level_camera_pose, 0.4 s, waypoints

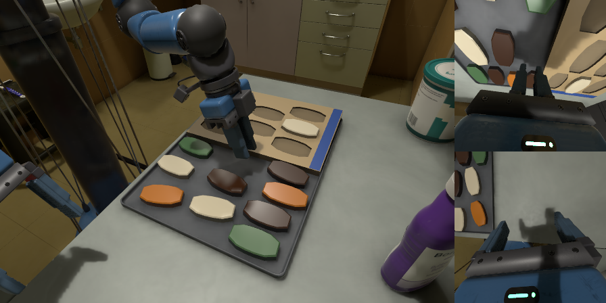R -250 308 185, 45 89 -12, -28 1 -96, 94. L 13 361 411, 28 94 -17, 54 0 84, 19. Base. Camera 417, -4 67 74, 100 6 0
R438577296545589488472501404094 L503590353528594483554500584019 B500500500

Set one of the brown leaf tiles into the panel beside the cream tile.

L495593342527594481557500582056
